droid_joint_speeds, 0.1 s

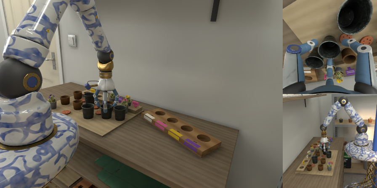R joints -9 28 -2 119 1 33 -32, 452 51 69, -1 -1 -100, 78 62 -1, 71, tips 0 -43 147, 38 22 147, -38 21 147. Torso joints 594. Base. Camera -167 -523 435, 81 49 -33, 53 -84 5

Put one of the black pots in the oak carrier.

[-0.01, 0.02, 0.00, -0.01, 0.00, 0.00, 0.01, 0.51, 0.000, 0.016, 0.000, -0.019, -0.003, -0.005, 0.018, -0.003, -0.005, 0.000, 0.000, 0.000, 0.00]
